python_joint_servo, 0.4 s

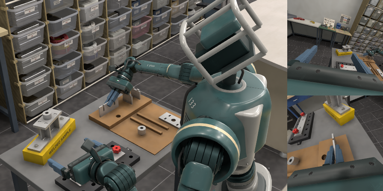R joints 48 44 -35 42 -70 81 -86, 575 -360 61, 27 77 -57, 92 -39 -9, 6. L joints 7 34 43 139 -100 81 -5, 396 317 362, 87 -46 -18, -46 -89 3, 110. Torso joints 420. Base. Camera -78 1122 1124, 27 -80 -54, -95 -31 0
right.servo_j([0.844, 0.763, -0.609, 0.739, -1.230, 1.421, -1.503])
right.gripper.move(0.006)
left.servo_j([0.127, 0.588, 0.759, 2.434, -1.743, 1.409, -0.094])
left.gripper.move(0.110)
torso.move(0.420)
base.move(0.000, 0.000, 0.000)

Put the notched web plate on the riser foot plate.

right.servo_j([0.844, 0.782, -0.608, 0.782, -1.223, 1.435, -1.460])
right.gripper.move(0.000)
left.servo_j([0.126, 0.586, 0.765, 2.436, -1.739, 1.411, -0.096])
